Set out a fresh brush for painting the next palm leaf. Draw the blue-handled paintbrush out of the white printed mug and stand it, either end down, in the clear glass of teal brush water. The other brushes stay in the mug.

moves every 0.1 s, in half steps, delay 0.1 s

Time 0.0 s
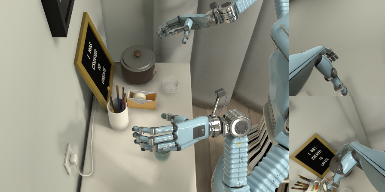C555 R524766520446532422427529562108t516523626i525655627m507655627r489656622l472656603e638736573 L504721388421539547561544567108t516477626i525345627m507345627r489344622l472344603e575783350

hold
Ri499500500m500498500
Ri497500500m499478502r500488503l500497502
Ri494500500m498444491r499453501l502470515
Ri493500500m500427472r500421478l507429508
Ri494500500m502439455r501424450l509412473
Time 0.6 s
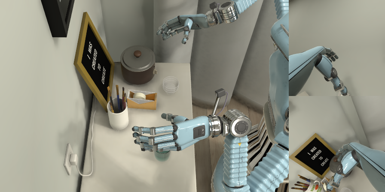C555 R524766520446532422427529562096t516523626i521655627m505615625r488625626l473638614e638736573 L504721388421539546561544567108t516477626i525345627m507345627r489344622l472344603e575783350

Rr501455452l505439449
Rr502486472l502476457
Rm500498494r501498495l500497477
Rr501499497l501499492
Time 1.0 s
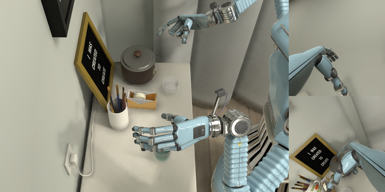C555 R524766520446532422427529562073t516523627i516655627m507569584r490564575l479561570e638736573 L504721388421539546561544567108t516477626i525345627m507345627r489344622l472344603e575783350

Rl501500495
Re497516501
Rr500500498e502534507
Re502542507
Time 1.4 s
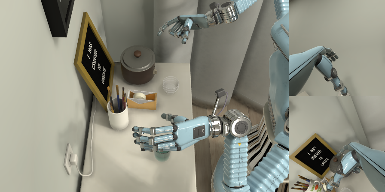C555 R524767520446532422427529562073t516523626i516655627m507569582r490563573l479561563e637737574 L504721388421539547561544567108t516477626i525345627m507345627r489344622l472344603e575783350

Re497542503
Re495548502
R500498500e495556502
Re494562500
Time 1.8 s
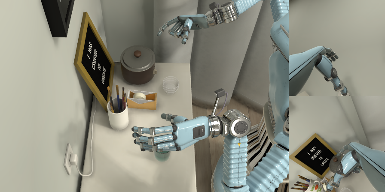C555 R524766520446532422427529562073t516523626i516655627m507569582r491563572l479561563e637747574 L504721388421539547561544566108t516477626i525345627m507345627r489344622l472344603e575783350

Re489566496
Re487566493
Re484570490
R495500496502498501500t500507501i500490500e480558491 L500502500
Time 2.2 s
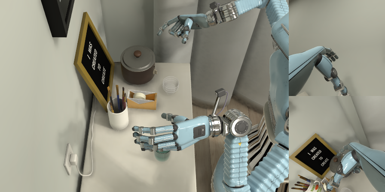C555 R524766520446532422427529562073t516523626i516655627m507569582r491563572l479561563e635761574 L504721388421539546561544567108t516477626i525345627m507345627r489344622l472344603e575782350

R485496488506494500500t500509502i500488500e475516500
R473494480513488500500t500511500i500488500
R457492470516482502500t500510500i500488500
R449490465518478502500t500512500i500488500
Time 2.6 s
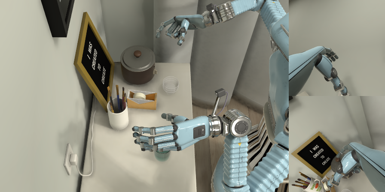C555 R519766516452537421423525559056t516533628i516642627m507569582r491563572l479561563e629766573 L504721388421539546561544567108t516477626i525345627m507345627r489344622l472344603e575783350

R448488462520478503500t500508500i500488500
R448488462523478502500t500506499i500488500
R447488464523478502500t500505498i500488500
R446488466520478503500t500508500i500488500
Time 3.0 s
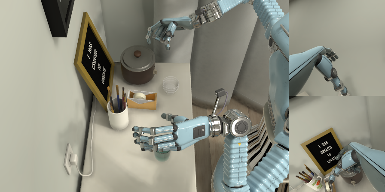C555 R508764508465549420414516548040t516542628i516627627m507569582r491563572l479561563e616752574 L504721388421539546560544567108t516477626i525345627m507345627r489344622l472344603e575782350

R447488464520478503500t500512500i500488500
R448488462522478504500t500512500i500488500
R446488460522476504500t500512499i500495500
R446488460523476502500t499512499i500495500
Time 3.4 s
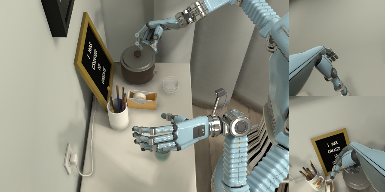C555 R497763500478562425406507534021t517554628i516612627m507570582r491563572l479561563e601752570 L504721388421539546561544567108t516477626i525345627m507345627r489344622l472344603e575782350

R446488460523478502500t499512499m500499500
R447488458520478503500t499511501
R447490458520478503500t499501500i500497500m500498499r500500499l501500499
R447490458522478504500t499498500i500499500m500499500l501500500
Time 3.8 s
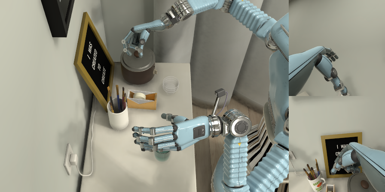C555 R486761491490573433401502517006t517567628i516609627m507570582r491563572l479561563e585754562 L504721388421539546560544567108t516477626i525345627m507345627r489344622l472344603e575782350

R447490458522478504500t499503500
R451494459520480503500
R457502459518482502500t499505500
R466514463514486503500t499502500
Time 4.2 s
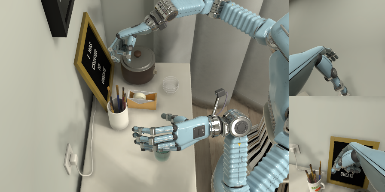C555 R475760482499583445400500500004t518569628i516609627m507569582r491563572l479561562e570752552 L504721388421539546561544567108t516477626i525345627m507345627r489344622l472344603e575782350

R480530466508492503500
R492540469
R498540476
R502528484
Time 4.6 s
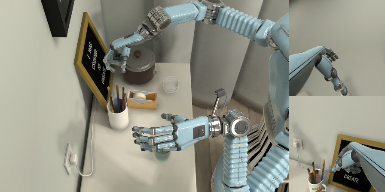C555 R471767475502586449400499495002t518570628i516609627m507569582r491563572l479561562e564754545 L504721388421539546561544567108t516477626i525345627m507345627r489344622l472344603e575783350

R503512492
hold
hold
R498512493
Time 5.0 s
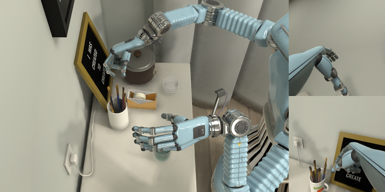C555 R471770474501586449400499495002t518571628i516609627m507569582r491563572l479561562e564757545 L504721388421539547561544567108t516477626i525345627m507345627r489344622l472344603e575783350

R496526486
R495542479
R494550475
R497552473e495520485
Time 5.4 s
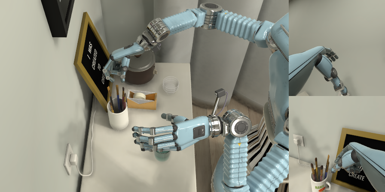C555 R470778469502586449400499495002t518571628i516609627m507569582r491563572l479561562e563761542 L504721388421539546561544567108t516477626i525345627m507345627r489344622l472344603e575783350

R496546475
R499540478500498500500
R500534483t498501499i500496500
R501524485t498501500i500498500m500500499l501500500
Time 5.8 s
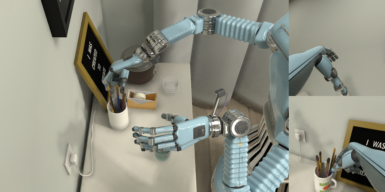C555 R469786465502586449400499494002t518571628i516609627m507569582r491563572l479561562e563764540 L504721388421539546561544567108t516477626i525345627m507345627r489344622l472344603e575782350

R501514490t498502500i500497500m501499496r500500497l501500497
Rt499502499i500499500m501500500r500501500l501500500
R500502500t499500499i500498500r500500501
R500500500t498499499m500501500
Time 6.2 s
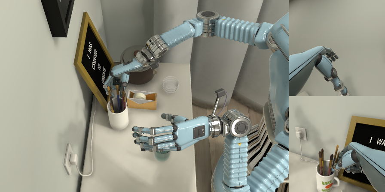C555 R469789463502586449400499494000t518574628i516607627m507568582r491563571l480561561e562767538 L504721388421539546561544567108t516477626i525345627m507345627r489344622l472344603e575782350

Rt498501499i500495500
Rt498506499
Rt499507499i501495500
Ri501495500
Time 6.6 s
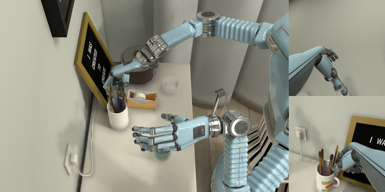C555 R469789463502586449400499494000t517575627i516605628m507569582r491563572l480561562e562767538 L504721388421539547561544567108t516477626i525345627m507345627r489344622l472344603e575782350

Rt499499499i501495500
Rt498504499i500495500
Rt498507498i500495500
Rt498499500i500495500
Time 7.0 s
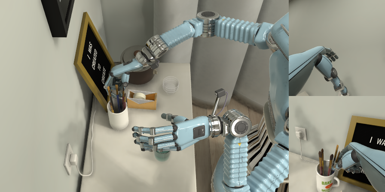C555 R469789463502586449400499494000t518577627i517600628m507571582r491563572l480561562e562767538 L504721388421539547561544567108t516477626i525345627m507345627r489344622l472344603e575782350

Rt499499499i501494499
Rt499501498i501492498m500498498r499500497l500500498
Rt499503498i501493498m500499496r500499496l501500496
Rm501499496
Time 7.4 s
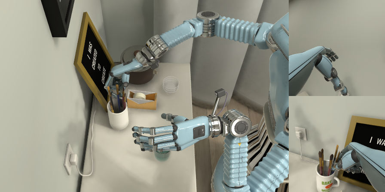C555 R469789463502586449400499494000t518576626i518597627m507569581r491562570l479561560e562767538 L504721388421539547561544567108t516477626i525345627m507345627r489344622l472344603e575782350

Rm501499496r500500496l501500497
Rm501499496r500500496l501500497
Rl500500497
R500494500m500499496r499500496l500500497
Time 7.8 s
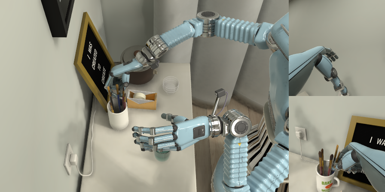C555 R469789463502586449400499494000t518576626i518596627m507569579r491562566l480561557e562767538 L504721388421539547561544567108t516477626i525345627m507345627r489344622l472344603e575782350

R501482503m500499496l500500497
R501464503
R501446503m500499496r500501498l500501498
R502430505
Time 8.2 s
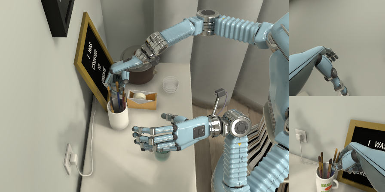C555 R469784464502586449400499494000t517575626i518596627m507569578r490561563l479561554e562765539 L504721388421539547561544567108t516477626i525345627m507345627r489344622l472344603e575783350

R502418507m500499496r500502498
R501410509
R503410510m500499496r499502498
R510420514e498454506
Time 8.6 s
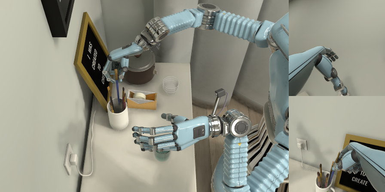C555 R469766465502586449400499494000t517575626i518596627m507569575r491563561l478562553e560756538 L504721388421539546561544567108t516477626i525345627m507345627r489344622l472344603e575783350

R520438522m501499496e509462518
R526458528
R528476529t500504499m500500496
R520492522
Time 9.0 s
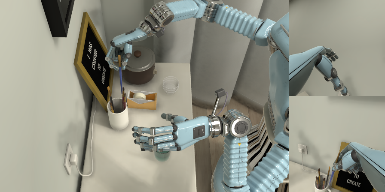C555 R474754470502586449400499494000t517575626i518596627m507569572r490564560l478562553e561748542 L504721388421539547561544566108t516477626i525345627m507345627r489344622l472344603e575783350

R509498510
hold
Rm500498498
hold
R512500496
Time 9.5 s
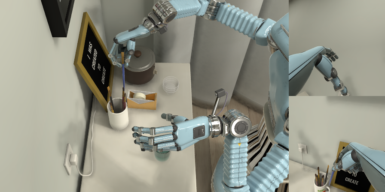C555 R476753472502586449400499494000t517575627i518596627m507570570r490564560l478562553e564748544 L504721388421539547561544567108t516477626i525345627m507345627r489344622l472344603e575783350

R529502489
R545502474500498500500
R556504450498496499500
R558508427
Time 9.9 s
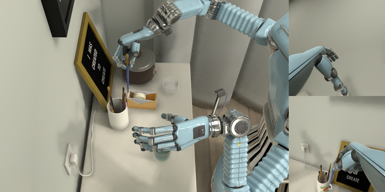C555 R482754469502586449400499494000t517575627i518596627m507569570r490564560l478562553e565749546 L504721388421539547561544566108t516477626i525345627m507345627r489344622l472344603e575783350

R555510416499496497500
R555510411
R553510410498496499500
R553510410498494499500
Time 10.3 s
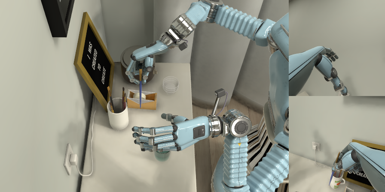C555 R494756452504586448400499492000t517575627i518596627m507569570r490564560l478562553e561750541 L504721388421539546561544567108t516477626i525345627m507345627r489344622l472344603e575783350

R555512411499494497500t501504498i500496499e470498451
R551512416499496497500
R546516423498496499500
R540520436498496499500
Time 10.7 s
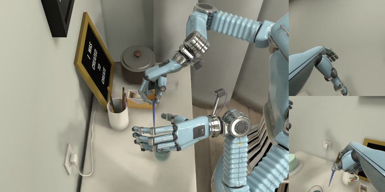C555 R505758432506585447401500488000t517575626i518596627m507569570r490564560l478562553e554750530 L504721388421539546561544567108t516477626i525345627m507345627r489344622l472344603e575783350

R529518453
R518512472
hold
hold
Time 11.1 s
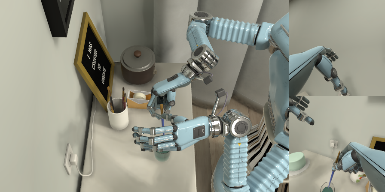C555 R512762421507584447401500487000t518575626i518596627m507569569r490564560l478562553e551753521 L504721388421539546561544567108t516477626i525345627m507345627r489344622l472344603e575783350

hold
hold
R501516504494500500500
R498534512490500499500
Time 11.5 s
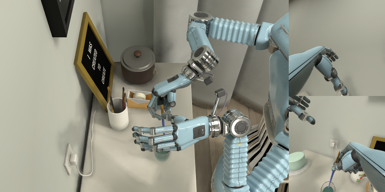C555 R512762421507584447401500487000t518575626i518596627m507569569r490564560l478562553e551753521 L504721388421539547561544567108t516477626i525345627m507345627r489344622l472344603e575783350

R497552520484498498500
R498564525480498497500e536568549
R498572525480500497500e542568549
R498572525480500497500e546568544
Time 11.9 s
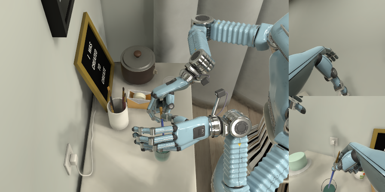C555 R512773424509578438401500486000t518575626i518596627m507569569r490564560l478562553e556764529 L504721388421539547561544566108t516477626i525345627m507345627r489344622l472344603e575783350

R499566521480500497500e544566537
R498556518484500498500e539556527
R500544513488500498500e531540515
R501532504492500499500e523528508
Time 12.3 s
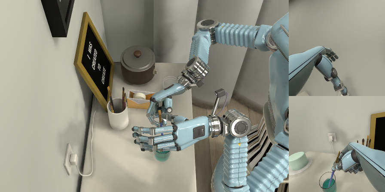C555 R511787428510568427401500486000t518575626i518596627m507569569r490564560l478562553e565778537 L504721388421539547561543566108t516477626i525345627m507345627r489344622l472344603e575783350

R501522503496502501500e514520503
R502516501
R500508500498500499500
hold
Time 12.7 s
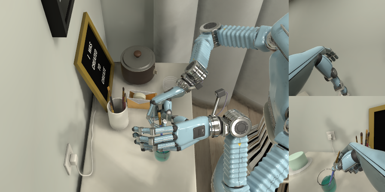C555 R511792429510565425401500486000t518575626i518596627m507569569r490564560l478562553e569783538 L504721388421539547561544567108t516477626i525345627m507345627r489344622l472344603e575783350

hold
hold
R502500501t500502500i500498500
Rt501500500i500499500m500500499
Rt500498500i500502500m500500499
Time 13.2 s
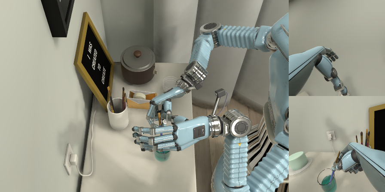C555 R511792429510564424401500486000t518575626i518596628m507569569r490564560l478562553e569783538 L504721388421539546561544567108t516477626i525345627m507345627r489344622l472344603e575783350

Rt500497501i500504500m500499500
Rt499493500i499513499m500500503r500500502l500500502
Rt499493500m500500507l501498504
Rt499498500i499508500m500500507r500499509l501499503
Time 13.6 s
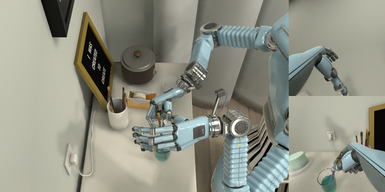C555 R511793429510564424401500486000t518570627i517605627m507568571r490564561l478562554e569783538 L504721388421539547561544567108t516477626i525345627m507345627r489344622l472344603e575783350

Rt499500501m500501507r500499507l502498505
Rt499498502m500501506r500501505l502499504
Rt499497501r500500503l502499504
Rr500500503l501500502
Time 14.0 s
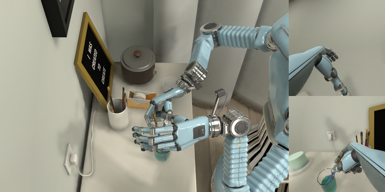C555 R511793429510564424401500486005t517567628i516609628m507569579r491563568l479560559e569783538 L504721388421539547561544567108t516477626i525345627m507345627r489344622l472344603e575783350

Rt500505499i500499500l501500502
Rt500506499r500500502l500501502
Rm500498501
R500494506t499491499i500511500
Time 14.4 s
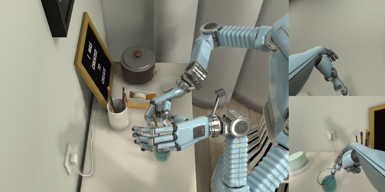C555 R511793429510564424401500486007t517566628i516609628m507571581r491563571l480560562e569783538 L504721388421539547561544567108t516477626i525345627m507345627r489344622l472344603e575783350

R498486516
R496474528l501500500
R495464538
R494452542
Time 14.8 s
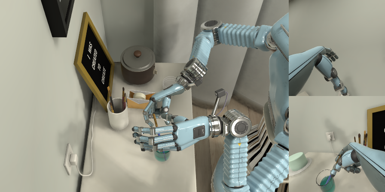C555 R510788434510564424401500486021t517557627i516620628m506569582r491563572l479561563e571778543 L504721388421539547561544567108t516477626i525345627m507345627r489344622l472344603e575783350

R495442545
R495434545
R494428542e510432533
R496434537
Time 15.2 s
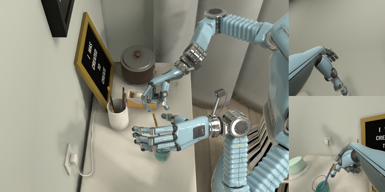C555 R509775443510564424401500486021t517557628i516620628m507569582r491563572l479561563e573766551 L504721388421539547561544566108t516477626i525345627m507345627r489344622l472344603e575783350

R496446530
R498468518
R499486508
hold
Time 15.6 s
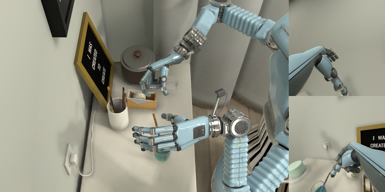C555 R508766449510564424401500486021t517557628i516620628m507569582r491563572l479561563e574760554 L504721388421539547561544567108t516477626i525345627m507345627r489344622l472344603e575783350

hold
hold
hold
hold
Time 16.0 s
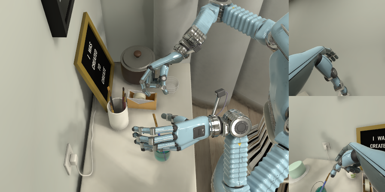C555 R508766449510564424401500486021t517557628i516620628m507569582r491563572l479561563e574759554 L504721388421539547561544567108t516477626i525345627m507345627r489344622l472344603e575783350

hold
hold
hold
hold
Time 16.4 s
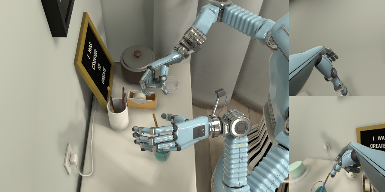C555 R508766449510564424401500486021t517557628i516620628m507569582r491563572l479561563e574759554 L504721388421539547561544567108t516477626i525345627m507345627r489344622l472344603e575783350

done
